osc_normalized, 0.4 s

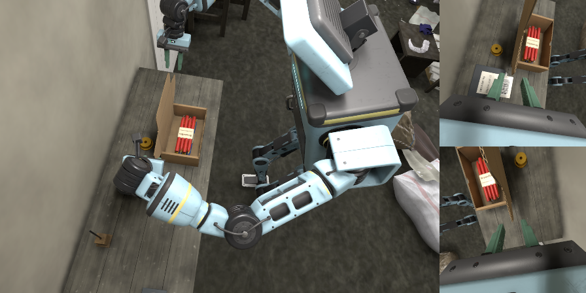R 534 -217 235, 5 26 -96, 98 -18 0, 35. L 594 158 202, -9 -55 -83, -99 17 0, 35. Base. Camera 472 516 1022, -11 -44 -89, -99 4 10

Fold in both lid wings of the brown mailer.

[-0.002, 0.030, -0.056, 0.000, 0.000, 0.000, 0.37, -0.014, -0.028, -0.044, 0.000, 0.000, 0.000, 0.36, 0.000, 0.000, 0.000]
